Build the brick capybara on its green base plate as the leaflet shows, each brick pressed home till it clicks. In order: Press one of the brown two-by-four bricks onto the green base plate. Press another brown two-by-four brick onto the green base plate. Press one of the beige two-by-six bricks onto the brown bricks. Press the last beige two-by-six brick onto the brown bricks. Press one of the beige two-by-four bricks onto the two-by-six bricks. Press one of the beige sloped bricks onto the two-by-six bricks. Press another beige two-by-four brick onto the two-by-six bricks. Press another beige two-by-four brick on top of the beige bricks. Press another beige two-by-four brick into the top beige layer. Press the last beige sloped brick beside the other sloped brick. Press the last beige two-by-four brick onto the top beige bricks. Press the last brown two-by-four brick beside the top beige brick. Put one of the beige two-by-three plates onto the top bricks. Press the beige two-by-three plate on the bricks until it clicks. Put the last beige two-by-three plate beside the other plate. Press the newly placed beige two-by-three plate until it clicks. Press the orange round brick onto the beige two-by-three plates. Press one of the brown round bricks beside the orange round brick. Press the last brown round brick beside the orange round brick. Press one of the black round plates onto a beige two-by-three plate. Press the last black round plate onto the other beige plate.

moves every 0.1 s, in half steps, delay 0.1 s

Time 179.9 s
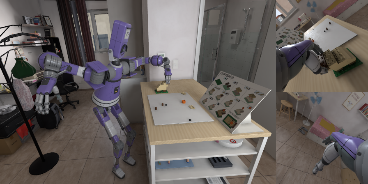C522 R393572403500600500492500400096t515488623i521606624m504606625r487607622e351533489 L572612588500600500497500600057t514488624i524416625m506415625r490457556e512564649

hold
hold
hold
hold
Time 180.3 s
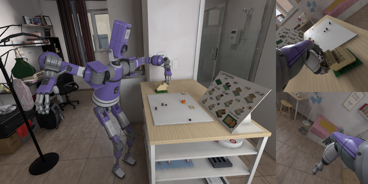C522 R393572403500600500492500400096t515488623i521606624m504606625r487607622e351533489 L572612588500600500497500600057t514488624i524416625m506416625r490457556e512564649

hold
hold
Lt506457487
hold
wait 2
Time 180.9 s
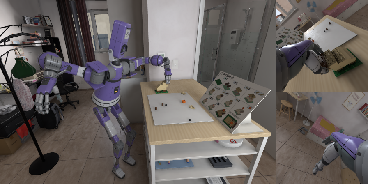C522 R393572403500600500492500400096t515488623i521606624m504606625r487607622e351533489 L572612588500600500497500600057t515488625i524416625m506416625r490457556e512564649

L500498500
L500496500
L500494500
L500494500500498500500
L500498500
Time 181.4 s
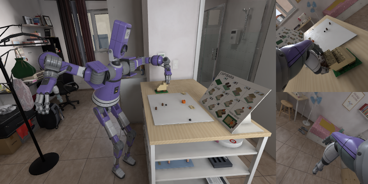C522 R393572403500600500492500400096t515488623i521606624m504606625r487607622e351533489 L572612588500600500497500600057t516488625i524416625m506416625r490457556e512564649

L500502500
L499504501
L497504500
L497506500
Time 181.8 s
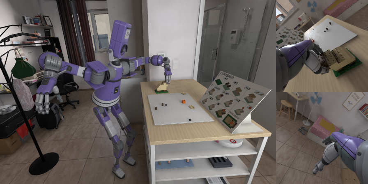C522 R393572403500600500492500400096t515488623i521606624m504606625r487607622e351533489 L572612588500600500496500600057t516488625i524416625m506416625r490457556e511564649

L497506500t502457486
L500508500
L500510500500500500500
hold
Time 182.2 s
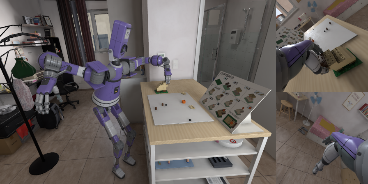C522 R393572403500600500492500400096t515488623i521606624m504606625r487607622e351533489 L572613588500600500496500600057t516488624i524416625m506416625r490457556e511564649

hold
L500514500
L500520500
L500520500
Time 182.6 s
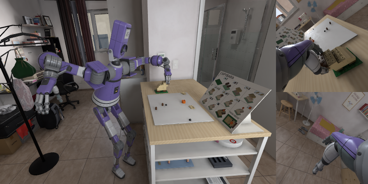C522 R393572403500600500492500400096t515488623i521606624m504606625r487607622e351533489 L572613588500600500496500600057t515488624i524416625m506416625r490457556e511564649

L499520501
hold
hold
L500514500
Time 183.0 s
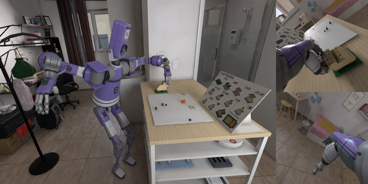C522 R393572403500600500492500400096t515488623i521606624m504606625r487607622e351533489 L572614588501600499496501600057t515488624i524416625m506416625r490457556e511564649

L500508500
L500504500e500506500
L500502500e500508500
L500500500
hold
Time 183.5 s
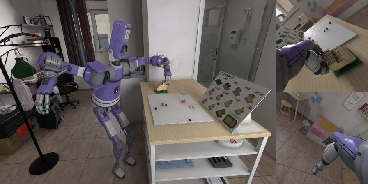C522 R393572403500600500492500400096t515488623i521606624m504606625r487607622e351533489 L572613588500600500496500600057t515488624i524416625m506416625r490457556e511565649

hold
Lt502466492i499517498m500517496
L500500500t501488499i500506500m500506499
Lt500501500i500499500m500499500
L500498500t500501500i500499500m500499500
Lt500501500i500498500m500498500
L500494500t500501500i500498500m500498500
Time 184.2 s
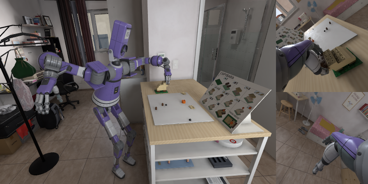C522 R393572403500600500492500400096t515488623i521606624m504606625r487607622e351533489 L572613588500600500496500600061t516491624i524414625m506415625r490457556e511565649

L500480500t500505500i500494500m500495500r500501501
L500466500t500511500i500490500m500490500r500501505
L500460500t500509500r500501505
L500464500t500504500i500497500m500496500r500501505
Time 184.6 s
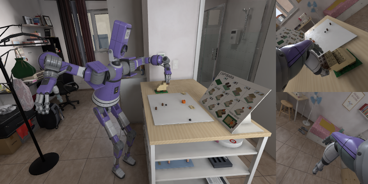C522 R393572403500600500492500400096t515488623i521606624m504606625r487607622e351533489 L572609588500600500496500600073t516496624i524408626m506409625r490458558e511564649

L500478500i500502500m500501500r500501505
Lm500502500r500501504
Lr500501503
hold
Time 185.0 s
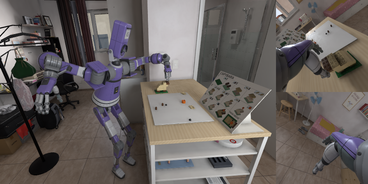C522 R393572403500600500492500400096t515488623i521606624m504606625r487607622e351533489 L572604588500600500496500600079t515500624i524406626m506406625r490459565e512564649

hold
Lt500501500i499498500m500506499
Lt500505500i496494500m499526491
Lt499509500i493491499m499541474
Lt500510499i493491498m500540460
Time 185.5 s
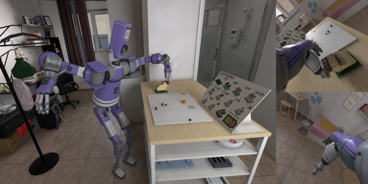C522 R393572403500600500492500400096t515488623i521606624m504606625r487607622e351533489 L572604588500600500496500600076t515504624i521402626m506424620r490460566e512564649

Lm500523461
Lm500508480
Li499499500m501502491
Lm501501496
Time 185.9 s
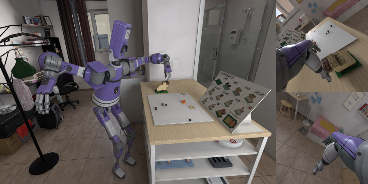C522 R393572403500600500492500400096t515488623i521606624m504606625r487607622e351533489 L572604588500600500496500600071t515512623i516395624m505456579r490460566e512564649

hold
L500498500t500498501i500508502m500500498
L507484496500498500500t500492501i500512502
L519472485500496500500t500488501i500512501
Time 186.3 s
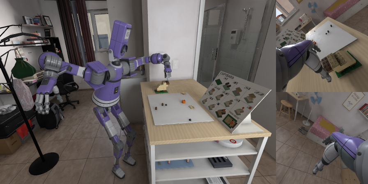C522 R393572403500600500492500400096t515488623i521606624m504606625r487607622e351533489 L572604588500600500496500600068t515511623i515399625m506456575r490460566e512564649

L542474466500490500500t500487501i500512494
L566486447500484500500i500511489
L583496431500478500500i500505493
L594500424501476499500t500499497i500503492
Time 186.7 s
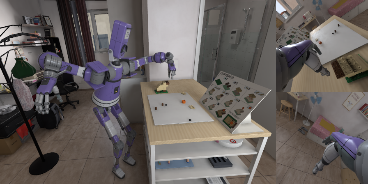C522 R393572403500600500492500400096t515488623i521606624m504606625r487607622e351533489 L583599579500600500487500599045t515496626i516416618m506456575r490460566e520563644

L595500423501476499500t500495493i500502496
L594506422499476499500t500494491
L575540439499480499500
L553574460500486497500t499497493e531506466
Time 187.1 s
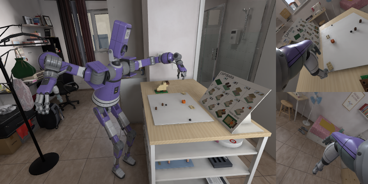C522 R393572403500600500492500400096t515488623i521606624m504606625r487607622e351533489 L602600563499600500470500595038t516491618i516418613m506456575r490460566e538563630

L526590481t500496501i500505499m500500499
L509590495t500501500i499500500m500500499
L500584500t500500497m500501500
L500568500m500500501
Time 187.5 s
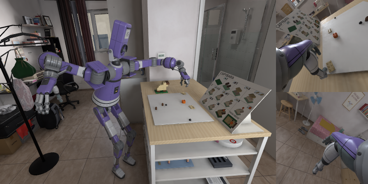C522 R393572403500600500492500400096t515488623i521606624m504606625r487607622e351533489 L607619559499600500466500594035t515489616i515420612m506456574r490460566e542566625

L500546500i500499500
L499530501
L499514501
hold
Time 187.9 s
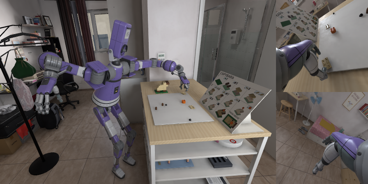C522 R393572403500600500492500400096t515488623i521606624m504606625r487607622e351533489 L607628559500600500466500594036t515488611i515419613m506456575r490460566e542568624

hold
L500514500500498500500
L500530500
L499536501
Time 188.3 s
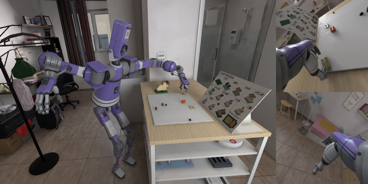C522 R393572403500600500492500400096t515488623i521606624m504606625r487607622e351533489 L607630559500600500465500594036t515488611i515419613m506456575r490460566e542568624

L499534501500498500500
L499526501
L500518500
hold
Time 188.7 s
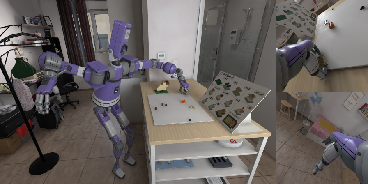C522 R393572403500600500492500400096t515488623i521606624m504606625r487607622e351533489 L607636559500600500464500593036t515489611i515419612m506456575r490460566e543570624

hold
Lt500500501
Li500499501
hold
hold
L501504501
Lt500499501
Li501499501
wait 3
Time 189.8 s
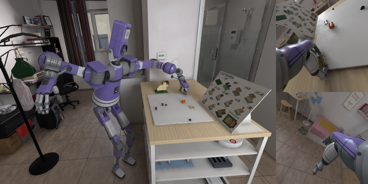C522 R393572403500600500492500400096t515488623i521606624m504606625r487607622e351533489 L607636559500600500464500593036t515488612i515418613m506456575r490460566e543570623

L500504500
Li499499500
hold
Li499498500
hold
Lt500497496i501502496
Lt500495495i501505495
Li501506496
Lt501496497i501505498
Lt501496499i500504500
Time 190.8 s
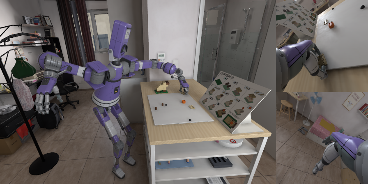C522 R393572403500600500492500400096t515488623i521606624m504606625r487607622e351533489 L607637559500600500464500593029t515484607i516422608m506456575r490460566e543570623

Lt501495500i501505500
Lt500499500i500501500
Lt500496499i501505498m500500498r500500499
Lt500491497i501509496m500500497r500500497
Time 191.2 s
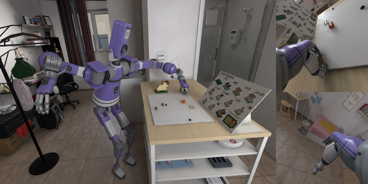C522 R393572403500600500492500400096t515488623i521606624m504606625r487607622e351533489 L607637559500600500464500593026t516482607i516425608m506456575r490460566e543570623

Lt501488497i502512496m500500497
Lm500500497r500500497
Lm500500497r500500497
Lm500500497
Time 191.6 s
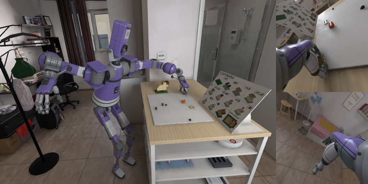C522 R393572403500600500492500400096t515488623i521606624m504606625r487607622e351533489 L607637559500600500464500593026t516481607i517425608m506456571r490460563e543570623

Lm500500497r500499497
hold
L500498500m500500497r500499497
L500482500
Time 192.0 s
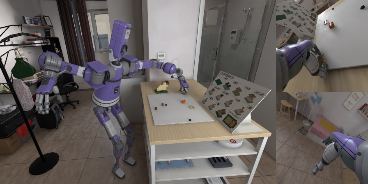C522 R393572403500600500492500400096t515488623i521606624m504606625r487607622e351533489 L607637559500600500464500593026t516481607i517425608m506456568r490459559e543570623

L500460500m500500497r500499498
L499436501
L499414501m500499498r500499499
L500396500
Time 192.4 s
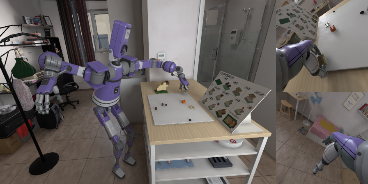C522 R393572403500600500492500400096t515488623i521606624m504606625r487607622e351533489 L607628559500600500464500593026t517482607i517425608m506456564r490458557e542568625

L500386500500498500500
L501388513500492500500
L500400530500480500500
L501442554500464500500
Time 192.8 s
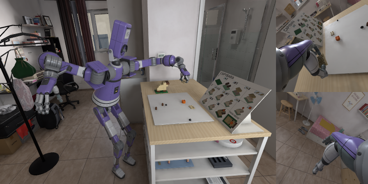C522 R393572403500600500492500400096t515488623i521606624m504606625r487607622e351533489 L607605560501600500462500592026t517482607i517425608m506455563r490458556e541564626

L501480572500452500500
L503500577500448500500
L503502574501450501500
L502500567500456500500
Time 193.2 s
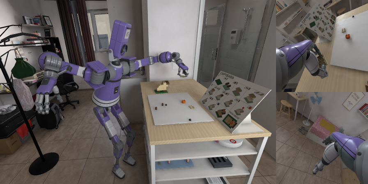C522 R393572403500600500492500400096t515488623i521606624m504606625r487607622e351533489 L608597574501600500434500575026t517482607i517425608m506455563r490458556e533563634

L502500558500462500500e472502526
L501500545500470500500e481504518
L501500534500476500500e487504512
L501500518e493502507
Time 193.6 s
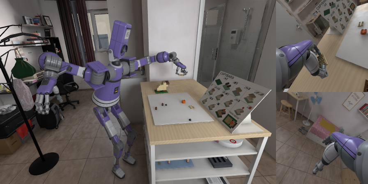C522 R393572403500600500492500400096t515488623i521606624m504606625r487607622e351533489 L608597587500600500415500553026t517482607i517425608m506455563r490458556e527563640

hold
hold
hold
B500498500
L500500500 B501493500
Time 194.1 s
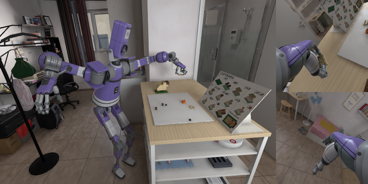C522 R393572403500600500492500400096t515488623i521606624m504606625r487607622e351533489 L608597589500600500413500549026t517482607i517425608m506455563r490458556e526563641

B503485500
B505477500
B505472500
B506469500
